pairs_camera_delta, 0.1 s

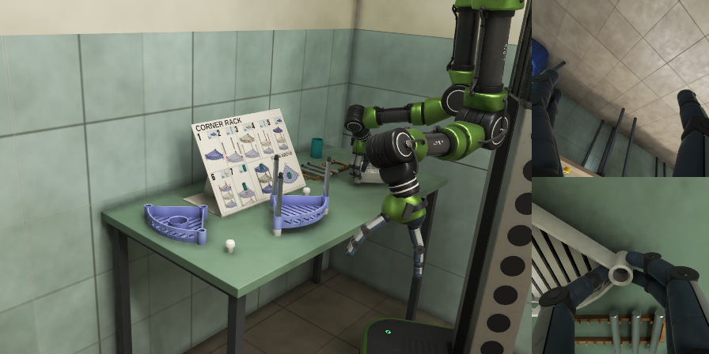R 348 -12 1901, -4 93 36, -64 25 -73, 15, tips 0 -17 145, 12 14 146, -12 15 146. L 249 174 1071, -32 94 14, 95 32 -2, 126, tips 0 75 145, 12 -74 147, -12 -74 147. Base. Camera 660, 5 -94 -34

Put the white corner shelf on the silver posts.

R: position x=-14 y=-30 z=-22 rotation rx=+2.5 ry=+6.6 rz=+4.2 grip=-14 thumb thumb_x=+0 thumb_y=+18 thumb_z=-8 index index_x=+0 index_y=-14 index_z=-5 middle middle_x=+0 middle_y=-13 middle_z=-5 | L: position x=+0 y=+0 z=+0 | base forward=+0 left=+0 turn_left=+0.0
